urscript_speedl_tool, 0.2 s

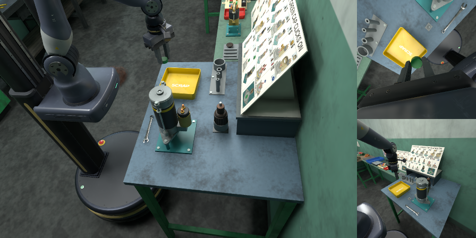R -143 587 811, -1 100 0, -71 -1 -70, 30. Base. Camera 793, -11 76 64, 99 14 0

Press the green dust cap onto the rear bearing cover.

speedl(in_tool([0.139, 0.136, -0.121, 0.03, -0.01, -0.34]), a=5)
rq_move(204)
set_base([0.000, 0.000, 0.00])
